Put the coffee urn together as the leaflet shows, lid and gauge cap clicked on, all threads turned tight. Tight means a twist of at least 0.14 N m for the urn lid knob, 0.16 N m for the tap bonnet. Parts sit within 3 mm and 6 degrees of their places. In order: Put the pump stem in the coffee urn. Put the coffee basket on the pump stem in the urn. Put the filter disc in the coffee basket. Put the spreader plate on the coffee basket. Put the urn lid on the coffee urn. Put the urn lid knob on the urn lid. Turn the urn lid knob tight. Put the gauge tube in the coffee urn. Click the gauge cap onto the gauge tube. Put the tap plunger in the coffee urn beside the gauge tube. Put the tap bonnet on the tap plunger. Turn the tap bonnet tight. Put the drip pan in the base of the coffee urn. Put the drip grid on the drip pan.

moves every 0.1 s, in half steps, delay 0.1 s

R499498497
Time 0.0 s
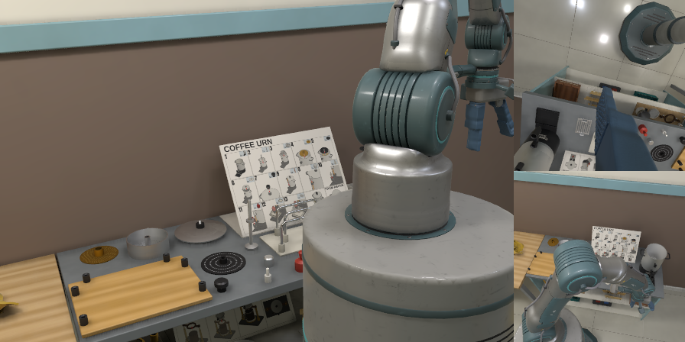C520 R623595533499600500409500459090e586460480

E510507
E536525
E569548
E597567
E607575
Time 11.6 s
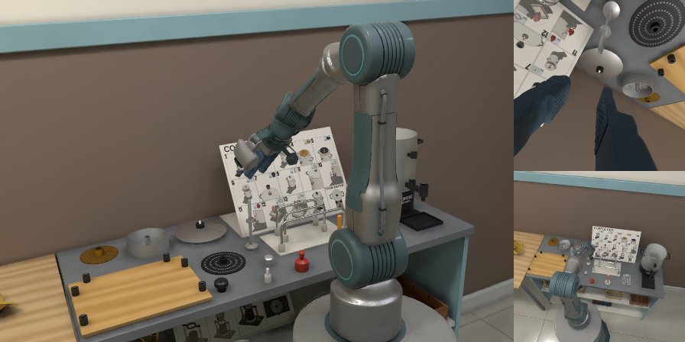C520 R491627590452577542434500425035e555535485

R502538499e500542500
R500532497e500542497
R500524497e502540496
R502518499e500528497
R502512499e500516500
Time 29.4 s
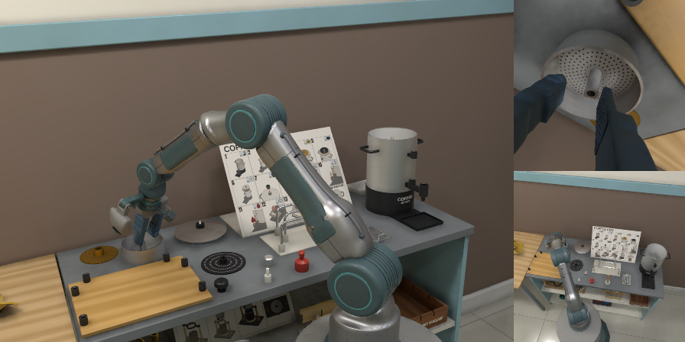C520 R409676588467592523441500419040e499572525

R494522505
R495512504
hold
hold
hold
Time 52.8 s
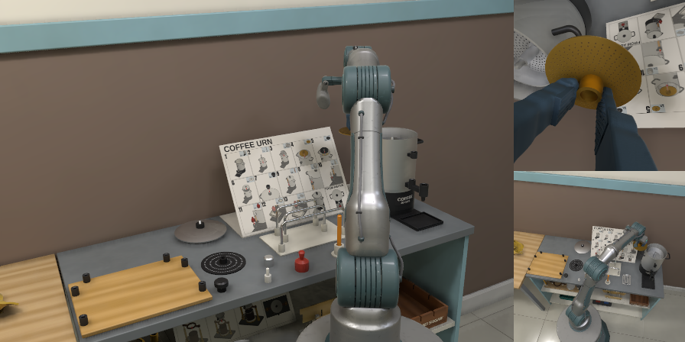C520 R580611657504589545401499511026e563560536

R603498528500520500500
R596502527502518498500
R581510523502514498500
R551530514501508498500
R524548506501504498500
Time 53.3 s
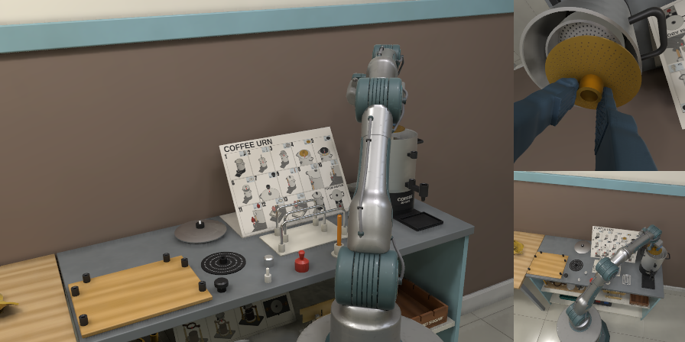C520 R605614665510590543404498526026e572568547

R506544500
R499528496
R499512496
hold
R499498496
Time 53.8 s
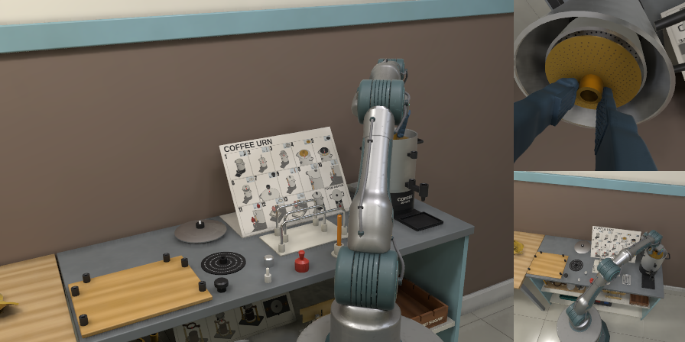C520 R607623666512589544404499527026e572568546

hold
hold
R498502499
R498510499499500502500
R498514499
R499514498500500500500
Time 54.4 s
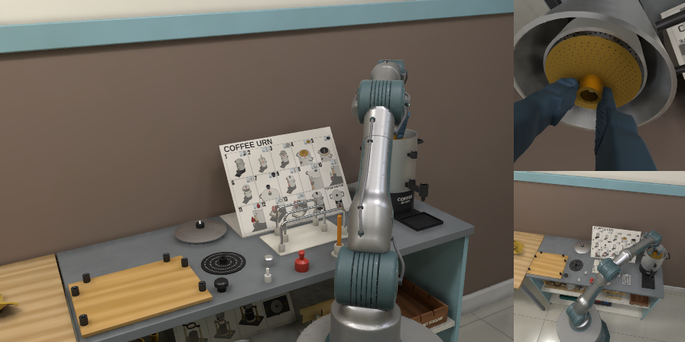C520 R607625666511590543404498527026e572568547

R499522496
R497532497
R497534497
R499528496
R499520496
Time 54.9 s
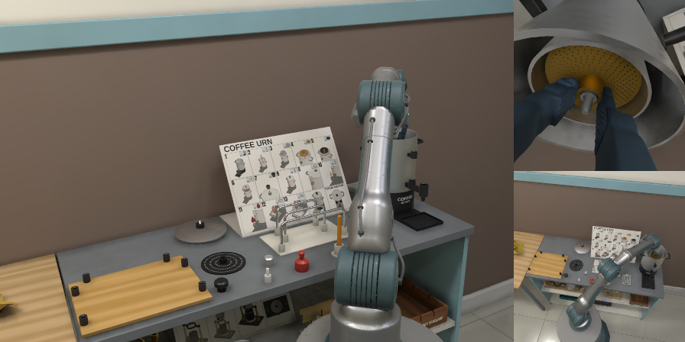C520 R606633666511590543404499527026e572568547

R499514496
hold
hold
hold
R499500498500500500510
hold
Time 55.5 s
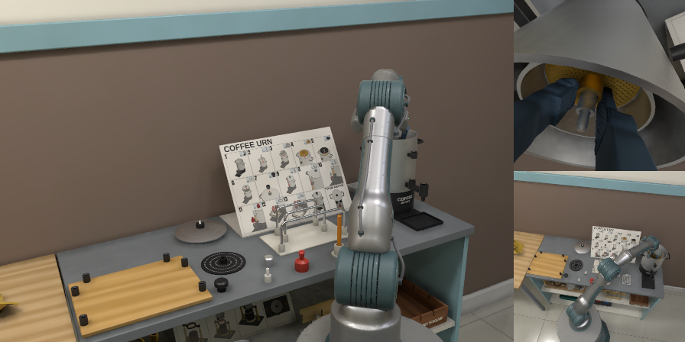C520 R606635666511590543404499527026e572569547

hold
hold
R498490499
R496476499
R495452497
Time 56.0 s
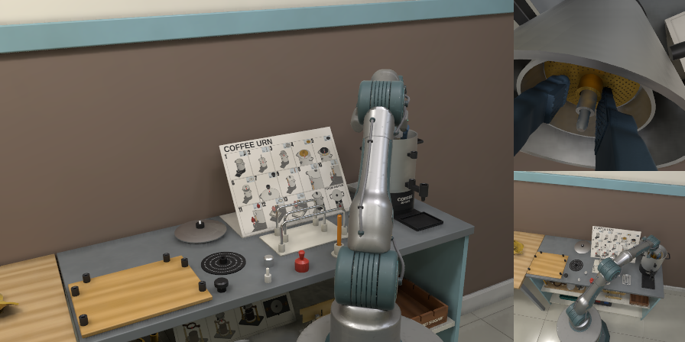C520 R606635666511590543404499527036e572569547

R497426497
R496414495
R493422492
R474440483504500499500
R447460468506498498500
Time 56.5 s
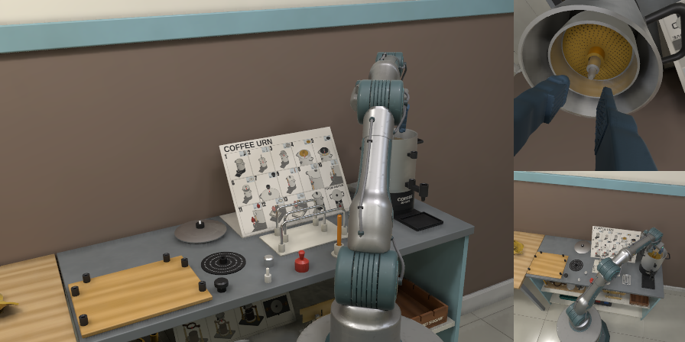C520 R604615665511589544404499527036e571567545

R424472456508496498500
R417476449510498497500
R415478447510498497500
R413480447510496497500
R411480448510496497500
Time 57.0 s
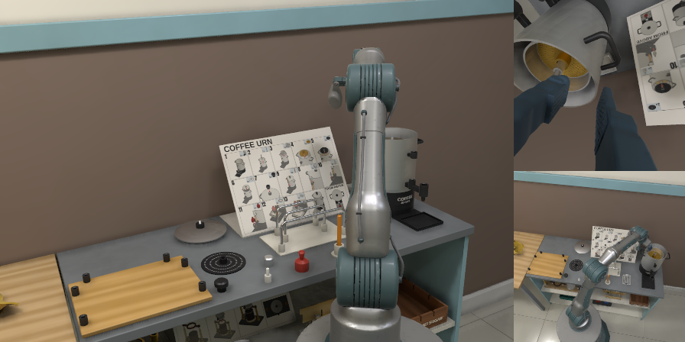C520 R582610652513585552403499525036e560554524

R410480447508496498500
R410482447508496498500
R411484448508494498500
R411486447508494500500
R412488448508494500500
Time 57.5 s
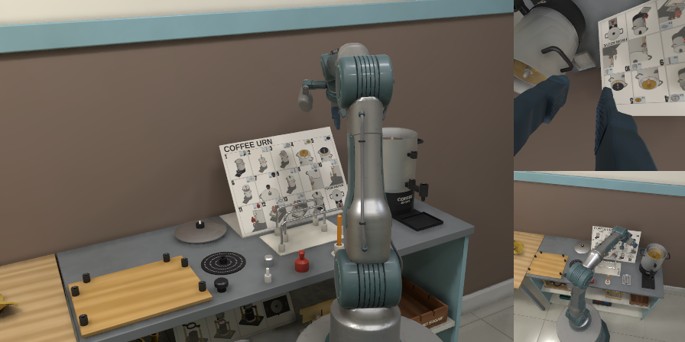C520 R560606639513580558402500521036e554549509

R420492452506494499500
R432494459504494499500
R449498469504494501500
R466498480
R481498487
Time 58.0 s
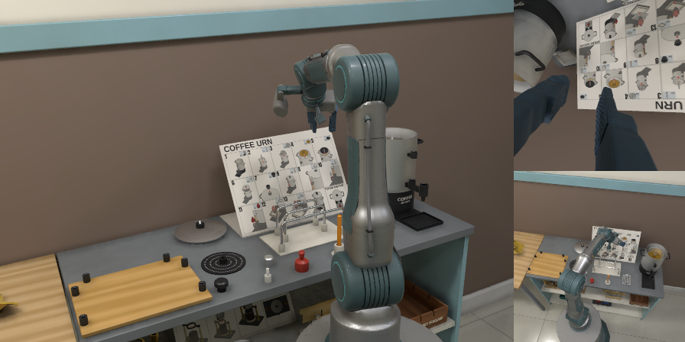C520 R542605629511576564401500517036e552547496

hold
hold
hold
B500498500
B500491500
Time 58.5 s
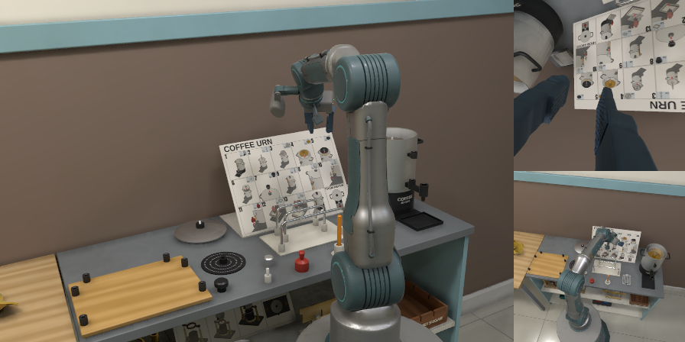C520 R541605628510577563401499517036e553547495

B499480500
B498470500
B497461500
B497453500
B496446500
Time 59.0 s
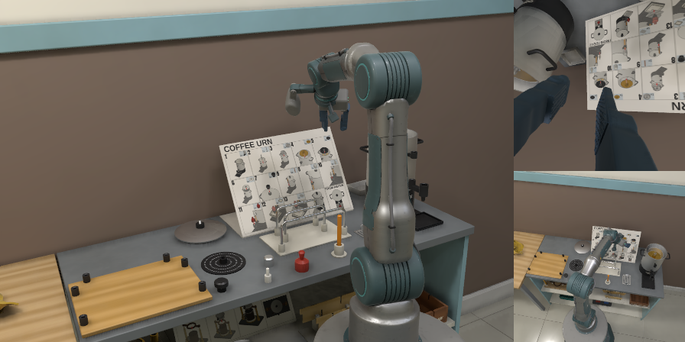C520 R554605633510577563401500517036e564547499

B496440499
B496435499
B495433500
B495432500
R499496496 B495432500
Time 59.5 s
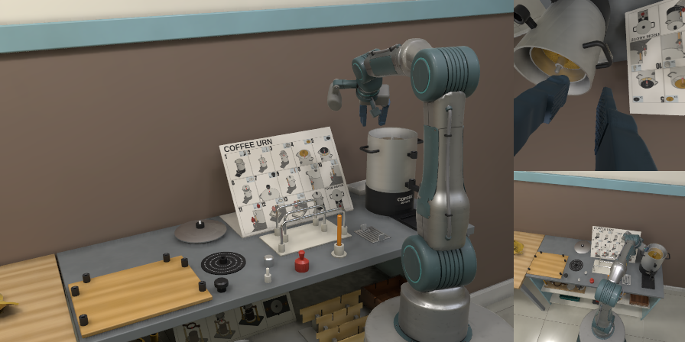C520 R590605646510577563401499517036e602547512

B496434500
B496439500
B496445499
B497451499
B497459500
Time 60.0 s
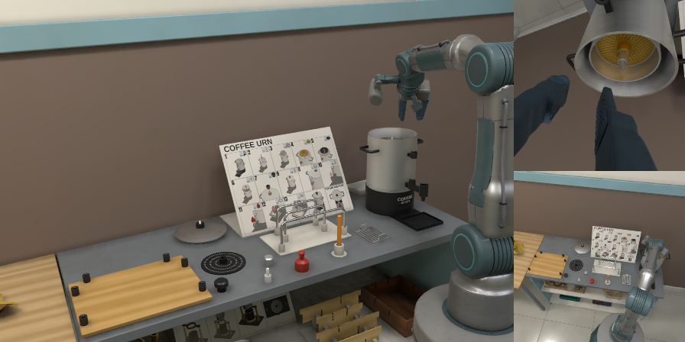C520 R618605656510577563401499517036e627547521

B498468500
B499478500
B499488500
hold
hold
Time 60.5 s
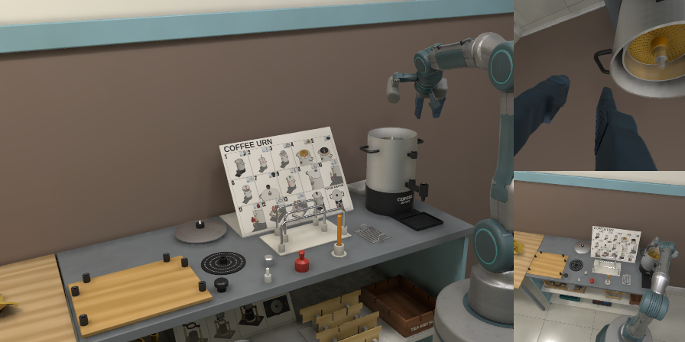C520 R631605660510577563401499517036e642547527

hold
hold
R488502490500496500505
R470506479498492500500
R446514466498488500500
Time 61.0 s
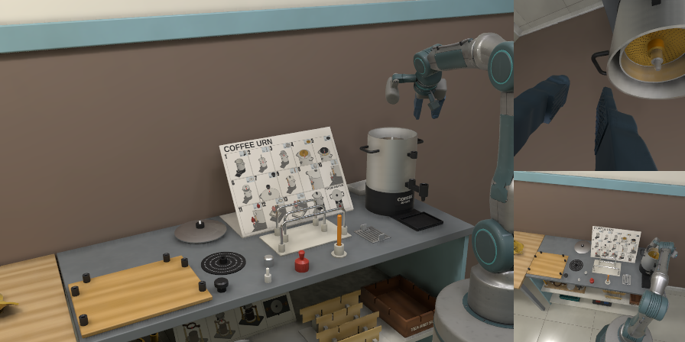C520 R628606659509577563401499515040e642547526

R427520456498484500500
R413524448496480500500
R409526446496478500500
R409526446496476500500
R410526444496476500500
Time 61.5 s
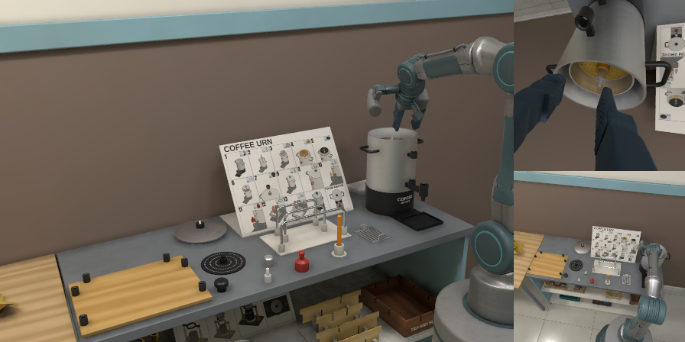C520 R607612647499578562400500498041e643546520

R408522444496478502500
R406518444496478502500
R406516444496476501500
R406514444498476502500
R408510444498476502500
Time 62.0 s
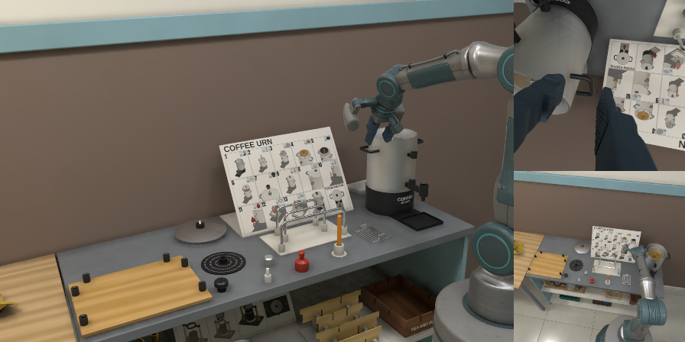C520 R582618632487580558403500478041e643546518

R407506443498476501500
R407504443499476502500
R406502442499476502500
R406500443499476502500
R406500445499476502500
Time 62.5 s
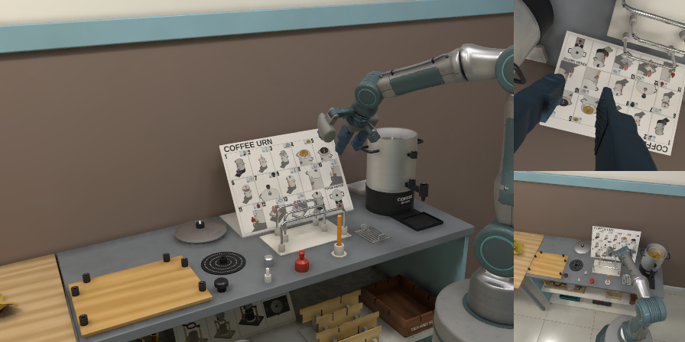C520 R554620616474580554410501456041e641546520

R405502444499476502500
R406506443501476503500
R408514444501478503500
R410520444501478503500
R411528445500478503500
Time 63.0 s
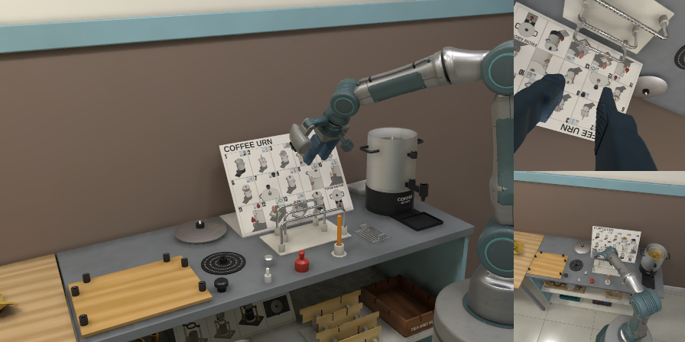C520 R529623601463580548421501438041e633547524

R413536446500480503500
R417544450500482503500
R420550451500482503500
R424558454500484503500
R429564455500486503500
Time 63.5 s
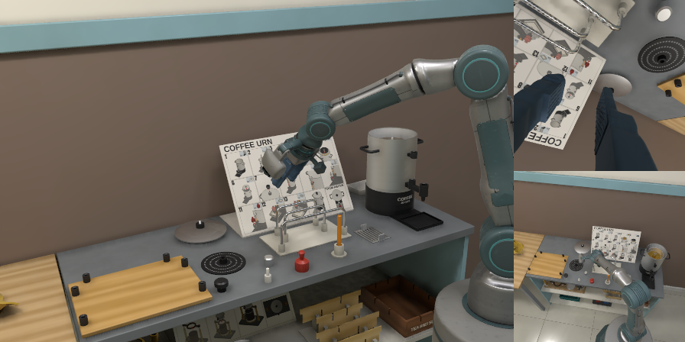C520 R509635588456579542431501427041e621549528

R432568459501486504500
R435570459501486504500
R436572460500488503500
R435572460500488503500
R437572460502488503500
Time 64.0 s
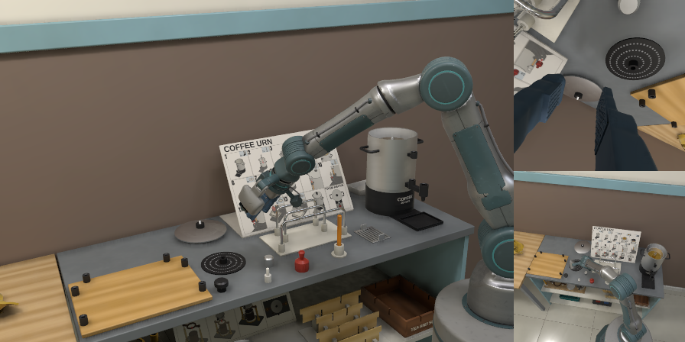C520 R490654577450578538440500420041e604555530

R440570462502488503500
R447560466499490503500
R456550474499492503500
R469532482499494503500
R483520487501496502500
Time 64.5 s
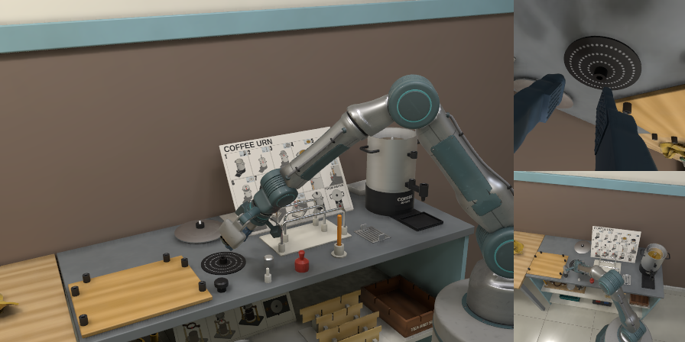C520 R475672568446577533448500415041e585565531

R494506494
hold
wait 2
R502498499
hold
R495504503
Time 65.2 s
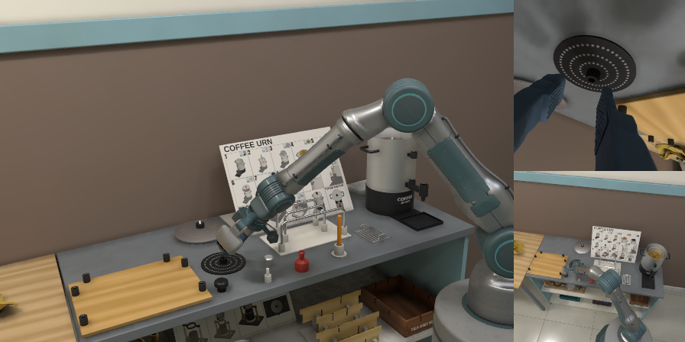C520 R474673568445577533448500414041e584566531

R489512509
R482520513
R479524515
R479524512
R483524510
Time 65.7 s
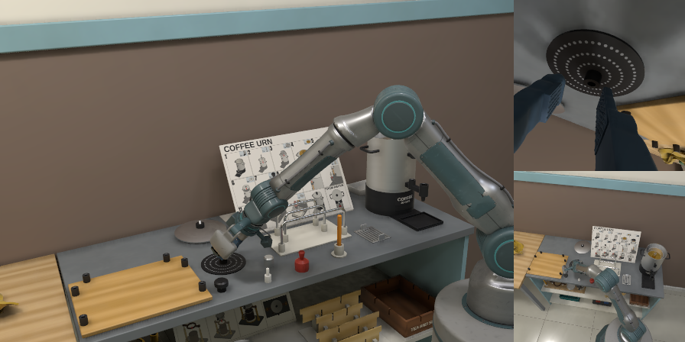C520 R469678571445577533448500414041e579570533

R488518507
R491510505
R497502502
hold
R503496501498500501500
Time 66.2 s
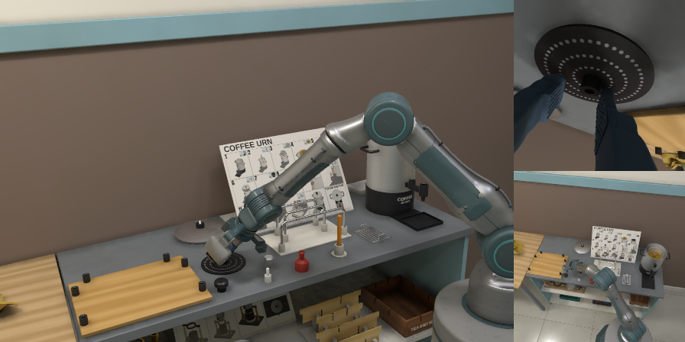C520 R466682572445577533448500414041e575574534

hold
hold
R504498500500500500460
R505498501500500500460
R505496501500500500460
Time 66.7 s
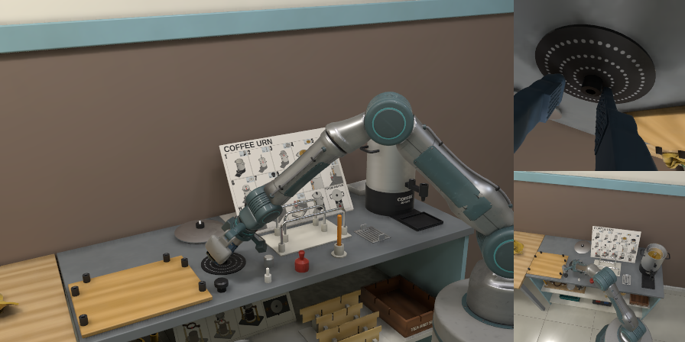C520 R466682573445577533448499414038e575574534

R504496500501500502470
hold
hold
hold
hold
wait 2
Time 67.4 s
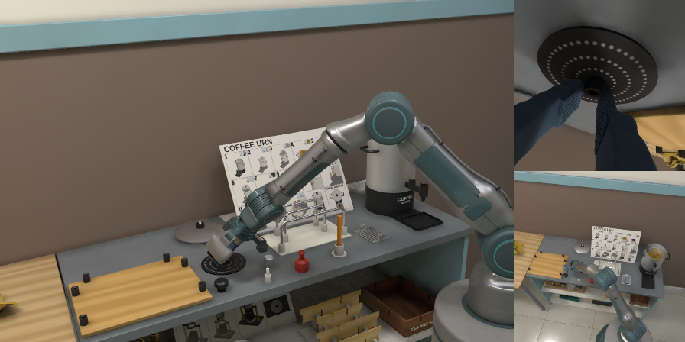C520 R466682573445576533448499414020e575574534

R504496500
hold
hold
hold
R502480499
R505460501
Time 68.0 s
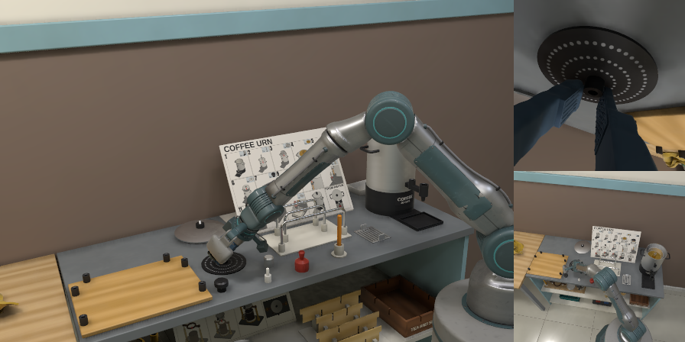C520 R467682573445576533448500414020e576574534

R520436509
R533420520500502500500
R548414529499506498500
R558416537499508498500
R564416540502508499500
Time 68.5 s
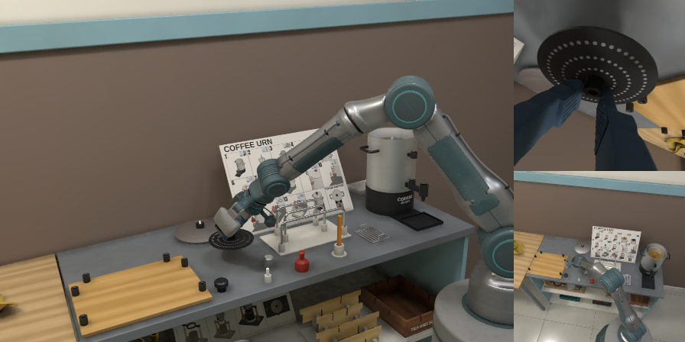C520 R474664578446577534446499416020e586565534

R563416540502508499500
R563418540500508500500
R563416542500508500500
R565416542502508499500
R564416542502508499500
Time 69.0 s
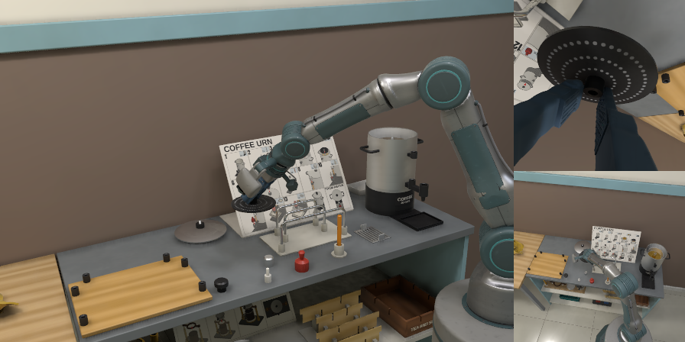C520 R493639591448576538440499420020e608554533

R565418543500508500500
R570422544500508500500
R573428546502510499500
R578436550502512499500
R582444553500514500500
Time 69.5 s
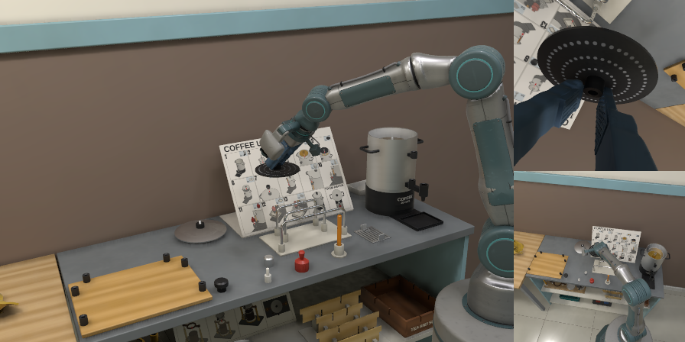C520 R509621602451576542435499424020e620550530

R585452556500514500500
R587460558501516499500
R592468558501516499500
R593478559500518500500
R595486562500518500500
